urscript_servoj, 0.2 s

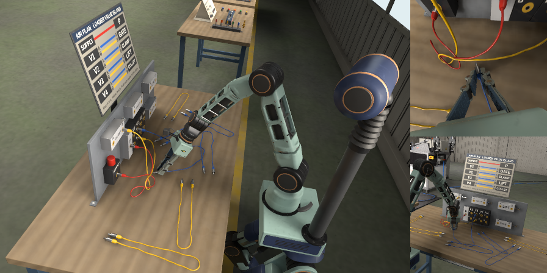R joints 20 23 -3 122 61 25 -100, 531 -100 24, 46 20 -86, 39 -92 0, 12. Torso joints 298. Base. Camera 290 886 955, 6 -81 -59, -98 -15 11
servoj([0.3539, 0.4009, -0.0476, 2.1241, 1.0640, 0.4447, -1.7406])
rq_move(232)
set_torso([0.298])
set_base([0.000, 0.000, 0.0000])

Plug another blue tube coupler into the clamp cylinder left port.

servoj([0.3534, 0.3583, -0.0660, 2.1458, 1.0322, 0.4638, -1.7177])
rq_move(255)
set_base([0.000, 0.000, -0.0001])
